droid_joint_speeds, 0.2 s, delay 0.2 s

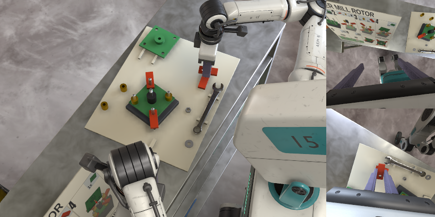R joints 96 96 -85 122 -85 100 26, 310 -438 72, 0 -1 -100, -2 100 -1, 24. L joints 153 25 -113 89 145 -101 57, 353 118 346, 0 0 -100, 0 -100 0, 128. Torso joints 313. Base. Camera 235 343 1221, 14 -47 -87, -97 -23 -3

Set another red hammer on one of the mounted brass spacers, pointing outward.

[0.32, -0.75, -0.15, -0.23, 0.14, 0.06, 0.04, 0.86, 0.00, 0.00, 0.00, 0.01, 0.00, 0.01, 0.01, 0.00, 0.002, 0.000, 0.000, 0.00]
